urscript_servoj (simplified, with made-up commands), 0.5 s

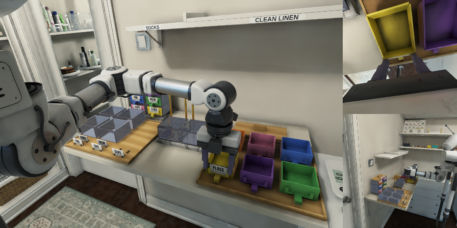R joints -16 94 90 117 87 88 79, 561 -292 55, 0 0 -100, 0 -100 0, 62. Torso joints 654. Base. Camera 89 -408 456, 80 43 -42, 45 -89 -8
servoj([-0.2858, 1.6346, 1.5728, 2.0471, 1.5151, 1.5426, 1.3791])
rq_move(111)
set_torso([0.654])
set_base([0.000, 0.000, 0.0000])

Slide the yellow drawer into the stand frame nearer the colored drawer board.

servoj([-0.2813, 1.6280, 1.5858, 2.0685, 1.5272, 1.5333, 1.3537])
rq_move(190)
set_base([0.000, 0.000, 0.0003])
